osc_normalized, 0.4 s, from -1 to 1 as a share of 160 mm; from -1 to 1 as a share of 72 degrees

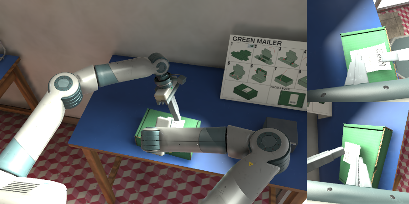R 605 -116 110, 64 -1 -76, -76 1 -64, 0. L 686 -125 108, -16 -33 -93, -99 7 15, 0. Base. Camera -16 -322 1080, 59 25 -76, 32 -94 -6

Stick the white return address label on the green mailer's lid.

[-0.019, -0.001, 0.005, 0.002, 0.000, -0.007, 0.72, 0.004, 0.001, -0.075, 0.000, 0.000, 0.000, 0.99, 0.000, 0.000, 0.000]
